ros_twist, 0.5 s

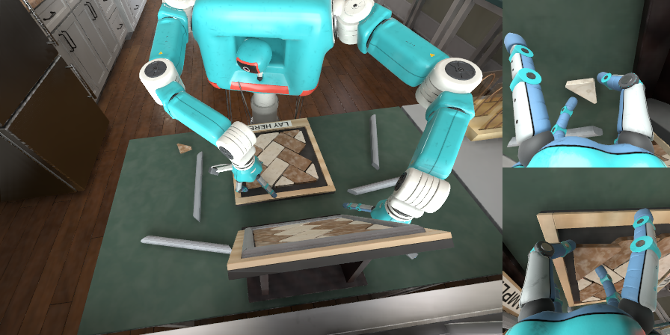R 473 45 47, -16 8 -98, -88 43 18, 46, tips 0 -29 123, 82 0 119, 0 30 123, -85 0 118. L 551 404 23, 0 0 -100, 83 -55 0, 46, tips 0 30 123, 93 0 112, 0 -30 123, -96 0 109. Base. Camera 832 152 629, -57 -16 -81, -21 98 -5

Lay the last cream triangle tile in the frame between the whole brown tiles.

right_twist: {linear: {x: 0.000, y: 0.000, z: -0.024}, angular: {x: 0.00, y: 0.00, z: 0.00}}
right_gripper: {position: 0.031}
right_thumb: {thumb_x: 0.000, thumb_y: 0.000, thumb_z: 0.000}
right_index: {index_x: 0.000, index_y: 0.000, index_z: 0.000}
right_middle: {middle_x: 0.000, middle_y: 0.005, middle_z: 0.002}
right_ring: {ring_x: 0.002, ring_y: 0.000, ring_z: 0.002}
left_twist: {linear: {x: 0.000, y: 0.001, z: -0.010}, angular: {x: 0.00, y: 0.00, z: 0.00}}
left_gripper: {position: 0.016}
left_thumb: {thumb_x: 0.000, thumb_y: -0.022, thumb_z: -0.004}
left_index: {index_x: -0.003, index_y: 0.000, index_z: 0.003}
left_middle: {middle_x: 0.000, middle_y: 0.028, middle_z: -0.005}
left_ring: {ring_x: 0.003, ring_y: 0.000, ring_z: 0.004}
cmd_vel: {linear: {x: 0.000, y: 0.000}, angular: {z: 0.000}}
